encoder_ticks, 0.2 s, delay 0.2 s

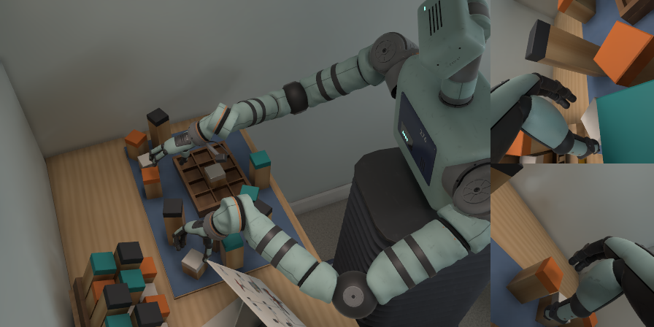R joints 50 29 -24 88 30 -83 52, 674 -198 135, 32 -20 -93, 95 10 30, 61, tips 13 2 105, 18 76 105, 3 76 105. L joints 64 27 -45 79 54 -78 28, 641 61 92, 23 25 -94, -74 67 0, 57, tips 13 -5 104, 18 -75 105, 3 -75 105. Torso joints 213. Base. Camera 641 716 1144, -12 -65 -75, -98 18 1
2622,2374,1777,3054,2391,1105,2635,61,13,2,105,18,76,105,3,76,105,2778,2351,1531,2946,2663,1166,2368,57,13,-5,104,18,-75,105,3,-75,105,213,0,0,2048

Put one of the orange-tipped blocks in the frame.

2703,2354,1752,2863,2353,1244,2587,62,13,2,105,18,77,105,3,77,105,2777,2352,1531,2948,2663,1165,2369,57,13,-4,104,18,-75,105,3,-74,105,213,0,0,2048
